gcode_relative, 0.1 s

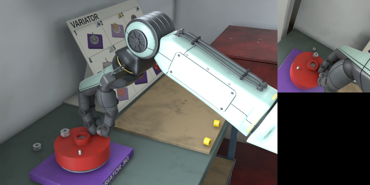R 612 -53 893, 0 -1 -100, 98 -20 0, 9, tips 20 42 148, 31 70 150, 7 71 150, -13 51 67. Camera 238 451 1278, 44 -79 -43, -88 -48 0

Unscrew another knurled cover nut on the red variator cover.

G91 G1 X0.0 Y0.0 Z0.0 A0.3 B0.2 C5.0 S0.0
M100 (thumb) -0.5 -8.9 3.0
M100 (index) 0.9 4.7 1.2
M100 (middle) 0.1 4.3 1.5
